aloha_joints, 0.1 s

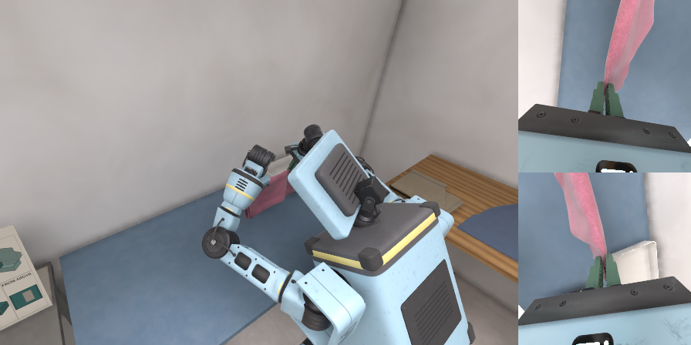R joints 126 19 -50 93 73 -115 -24, 569 -92 244, 37 12 -92, 93 -5 37, 7. L joints 125 23 -50 96 74 -115 -26, 569 117 242, 38 -13 -92, -92 -5 -38, 6. Torso joints 277. Base. Camera -117 618 911, 65 -50 -57, -60 -80 2
[2.186, 0.406, -0.868, 1.677, 1.289, -1.999, -0.448, 0.05, 2.201, 0.331, -0.880, 1.631, 1.267, -2.015, -0.420, 0.07, 0.277, 0.000, 0.000, 0.000]

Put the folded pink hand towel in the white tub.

[2.187, 0.405, -0.869, 1.678, 1.288, -1.999, -0.447, 0.04, 2.200, 0.333, -0.879, 1.635, 1.265, -2.014, -0.419, 0.04, 0.277, 0.006, -0.035, -0.001]
